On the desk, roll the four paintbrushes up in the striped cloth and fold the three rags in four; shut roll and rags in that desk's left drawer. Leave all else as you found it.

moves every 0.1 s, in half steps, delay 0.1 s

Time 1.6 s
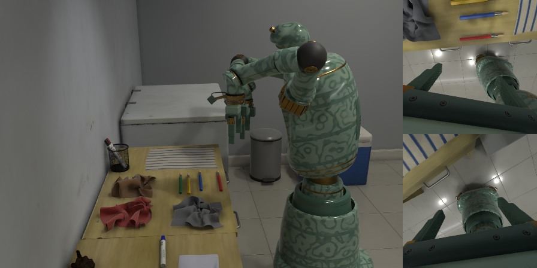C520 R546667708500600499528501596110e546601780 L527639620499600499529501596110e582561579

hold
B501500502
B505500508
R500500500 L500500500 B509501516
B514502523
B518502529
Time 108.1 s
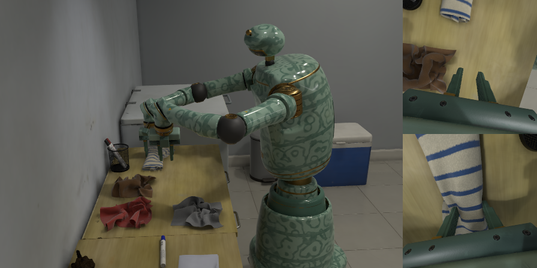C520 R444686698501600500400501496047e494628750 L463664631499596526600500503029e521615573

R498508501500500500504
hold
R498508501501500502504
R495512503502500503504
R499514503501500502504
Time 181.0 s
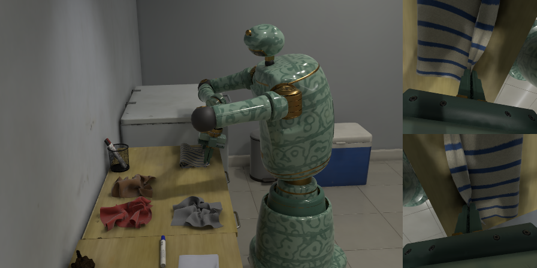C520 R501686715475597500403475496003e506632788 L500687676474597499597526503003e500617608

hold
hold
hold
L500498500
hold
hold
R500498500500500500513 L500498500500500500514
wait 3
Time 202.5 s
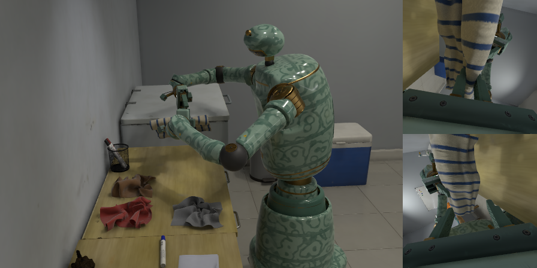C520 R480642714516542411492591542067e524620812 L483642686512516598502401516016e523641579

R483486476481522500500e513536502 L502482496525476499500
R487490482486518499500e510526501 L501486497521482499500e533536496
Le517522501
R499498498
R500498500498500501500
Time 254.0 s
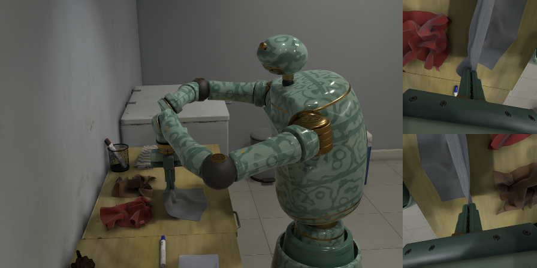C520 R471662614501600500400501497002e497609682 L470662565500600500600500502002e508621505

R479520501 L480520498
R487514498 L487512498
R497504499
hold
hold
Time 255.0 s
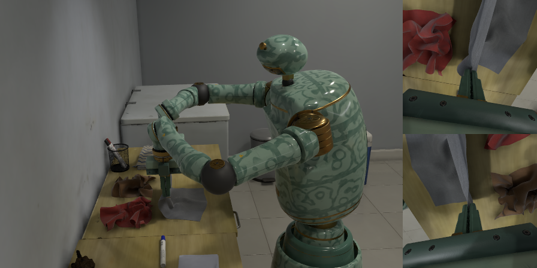C520 R469667614500600500400500497002e497613681 L468668565500600500600500502002e508625506

R529510498 L523510495
R529510498 L524510497
R528514499 L525514499e510518489
R528516499 L525518499
R529520501 L525520499
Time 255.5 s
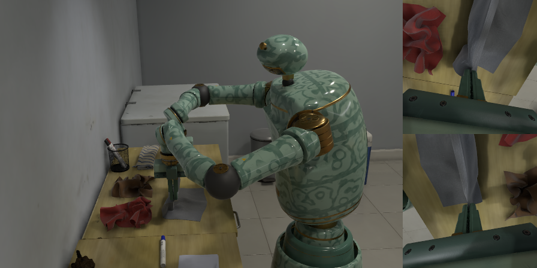C520 R477670613500600500400500497002e497615683 L474671564500600500600500502002e511628503

R529520501 L528520499
R527522502 L528520499
R524522501 L523522500
R520520502 L522522501
R520520502 L521520499
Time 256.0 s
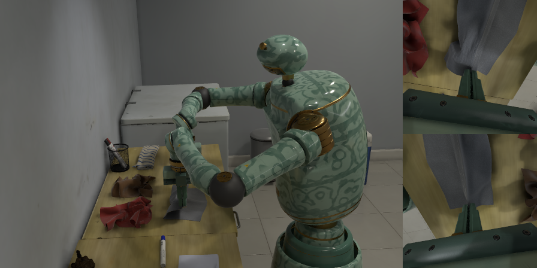C520 R484676614500600500400500497002e498618685 L480677564500600500600500502002e513632500

R517520501 L518520498
R517520501 L516520499
R515520502 L514520501
R514518501 L513518499
R510510501 L509512499
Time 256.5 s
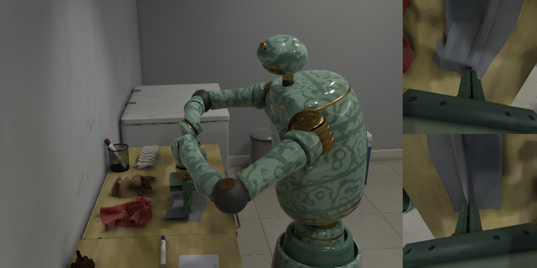C520 R488682614500600500400500497002e499622686 L485683564500600500600500502002e515636499

hold
R501500502
L502498499
R500500500 L502500499
R503508501 L504508500
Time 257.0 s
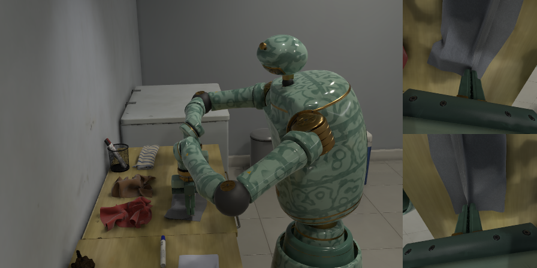C520 R489684614500600500400500497002e499623686 L486684564500600500600500502002e516637499

R506516501 L506516499
R506514501 L504514500
R504510502 L503508501
R504512502 L502504499
R504512502503500501510 L502504499500500500510
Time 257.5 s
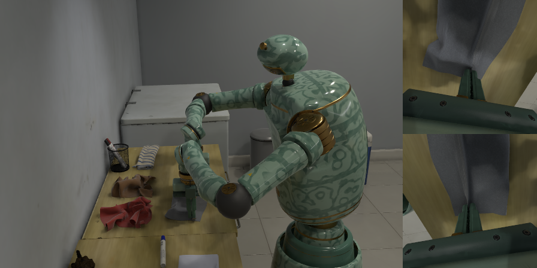C520 R490686614500600499400500497002e499625686 L487687564500600500600500502002e517639499

R502512503503500501504 L500502500500500500505
R501504502502500499497
R506500501 L503498501500500500504
R507502500500500500506 L506500501500500500506
R507500500 L507500500
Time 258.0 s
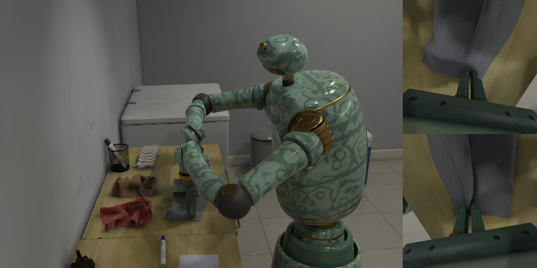C520 R491687614500600500400500497014e499626686 L487688564500600500600500502010e517639498

R507498500500500500506 L507498500500500500504
R507498500
R507498500500498500505 L504498500500500500504
R507498500 L507500500
R509498499500500500506 L507500500500500500503
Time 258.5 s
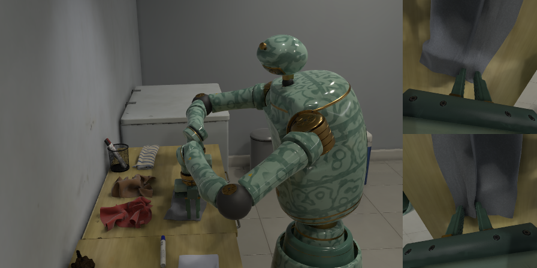C520 R492687614500600500400500497025e499626686 L488688564500600500600500503018e517639498

R509500499
R507500500500500500505 L504498500500500500503
R507500500 L507498500
R507498500 L507498500
R507494500 L504496500
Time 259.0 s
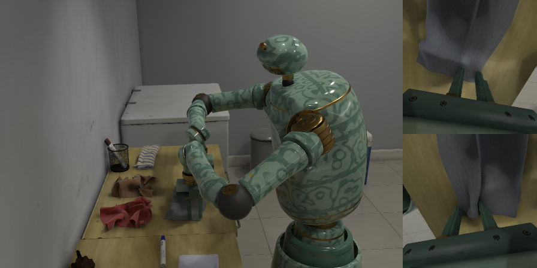C520 R494688614500600500400500497036e499625686 L490688564500600500600500502024e518639498

R506490501 L504492500
R503482501 L504482500
R502476499 L503476501
R502472499 L500474500
R501472502 L501474502500498500504
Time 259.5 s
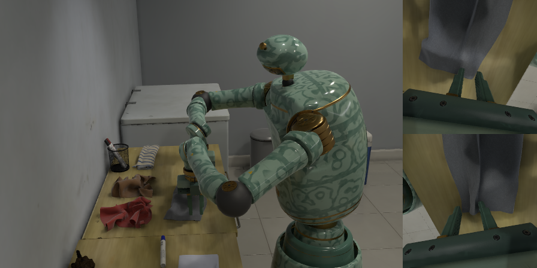C520 R495683614500600500400500497036e499623686 L490684564500600500600500502024e517637497

R497474511 L500476507500486500500e491486505
R492478521 L496478512500474500503e488486512
R490480525 L495478515500468500500
R490480525 L496480517500468500503
R491478524e508494521 L495478515500468500500
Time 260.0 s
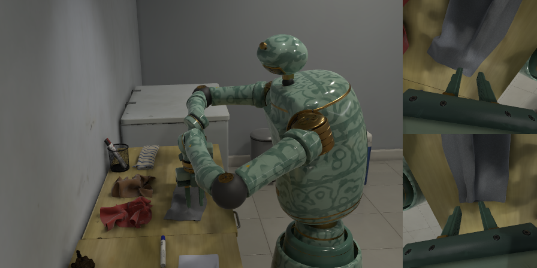C520 R493677619500600500400500497036e500618690 L489678567500600500598500522034e514632498

R490478525 L495478515500468500503
R490480525 L496478517500468500500
R490478525 L498480515500468500504
R491478524 L497480514500468500500
R491482524 L496482517500468500500
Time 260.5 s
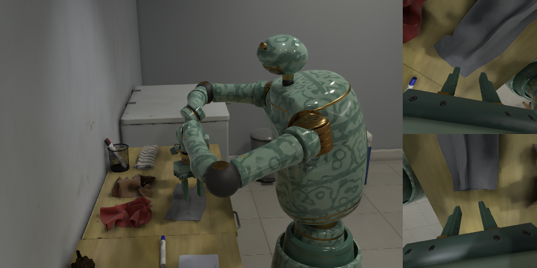C520 R490671625500600500400500497036e502615696 L488672571499600500586500551041e510625502

R491486524 L497488518499468498500
R490490522 L495494519500466500500
R492492521 L495496519500464500500e492494517
R494492520 L497498518500464500503
R494492520 L497498518500466500500
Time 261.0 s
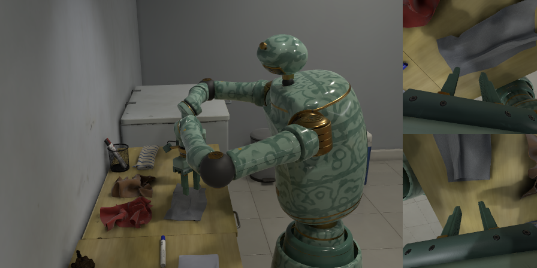C520 R488668632500600500400500497036e505613702 L487670576500600500565500576042e507620506

R494494520 L495500519500464500500
R494494520 L495500519500464500500
R494494520 L498498520500464500500
R494492520 L498498520500464500500
R494492520 L497498518500466500503
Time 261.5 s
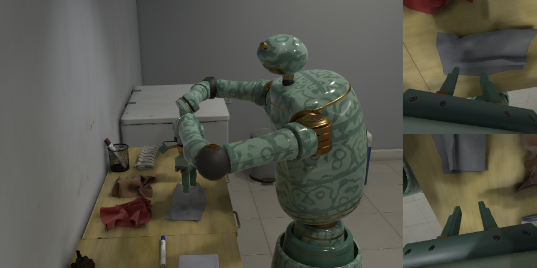C520 R485667637500600500400500497036e508612706 L485670581500600500536500593044e505617511

R492494521 L497498518500464500500
R494494520 L497498518500466500500
R498496513 L498500513500480500500
R500498504
hold
